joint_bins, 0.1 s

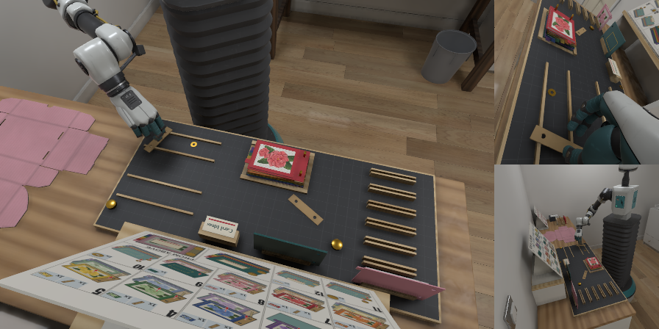R joints -25 43 128 41 -56 -6, 328 -289 68, 1 1 -100, 87 49 1, 20, tips 15 29 125, 24 64 125, 6 64 126, -10 40 66, -21 39 60. Torso joints 428. Base. Camera 915 -209 725, -51 16 -85, 33 94 -3

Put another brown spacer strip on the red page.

129 124 125 128 127 124 52 128 128 128 128 128 128 128 128 128 128 128 128 128 128 128 128 128 128 128
